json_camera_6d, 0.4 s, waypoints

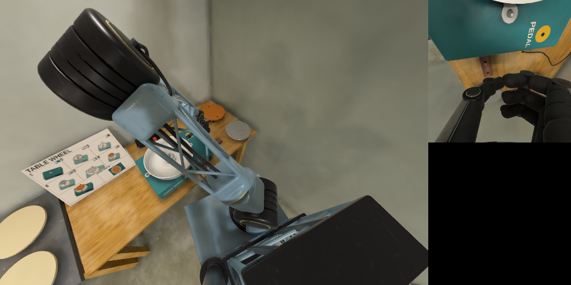R -58 -61 949, 15 22 96, -60 -76 26, 0, tips 0 0 176, 30 14 133, 0 15 133, -30 14 132. Camera 1627, 0 -59 -81
{"arm": {"position": [-0.058, -0.061, 0.949], "rotation": [-0.786, 0.618, -0.022, -0.601, -0.755, 0.263], "gripper": 0.000, "thumb": [0.000, 0.000, 0.176], "index": [0.030, 0.014, 0.133], "middle": [0.000, 0.015, 0.133], "ring": [-0.030, 0.014, 0.132]}}

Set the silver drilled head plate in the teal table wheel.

{"arm": {"position": [0.017, -0.046, 0.983], "rotation": [-0.952, 0.265, 0.154, -0.245, -0.960, 0.137], "gripper": 0.000, "thumb": [0.000, -0.001, 0.176], "index": [0.030, 0.014, 0.133], "middle": [0.000, 0.015, 0.133], "ring": [-0.030, 0.014, 0.133]}}
